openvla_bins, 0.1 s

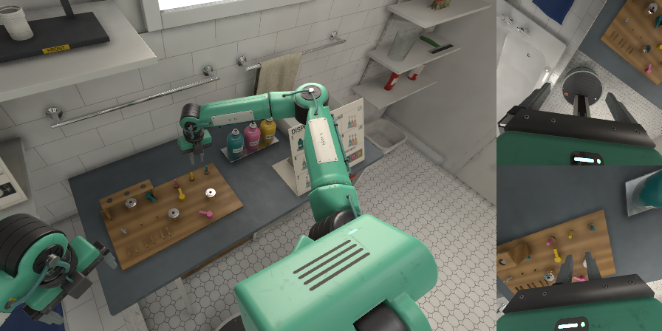R -196 -23 1028, -8 62 78, 90 -29 33, 25. L -317 240 528, -8 63 77, 54 -63 56, 110. Base. Camera 957, 8 -63 -78

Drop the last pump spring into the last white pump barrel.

115 139 121 128 127 127 57 128 128 128 128 128 128 255 128 128 128
